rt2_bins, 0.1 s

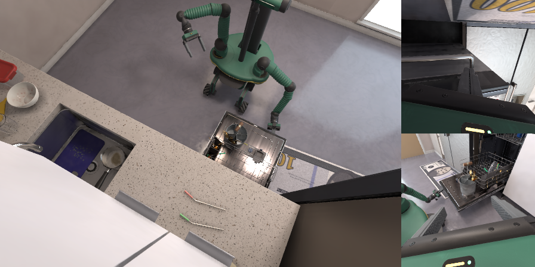R 372 -244 733, 42 74 -52, 90 -40 16, 110. L 440 574 165, 95 28 11, -30 93 20, 0. Base. Camera 1317 293 2000, -30 -16 -94, -49 87 1

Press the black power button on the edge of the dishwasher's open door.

0 128 128 127 128 128 128 0 131 128 132 128 128 128 243 128 128 128
